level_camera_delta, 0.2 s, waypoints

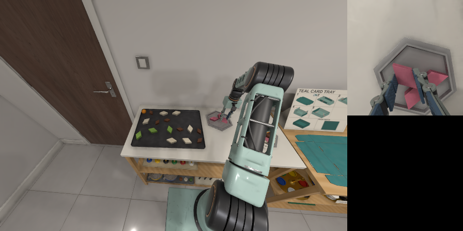R 384 646 581, 1 100 0, -100 1 0, 34. Base. Camera 714, 0 73 68, 100 0 0

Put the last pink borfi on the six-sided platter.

R500511501500500500498 B500500500
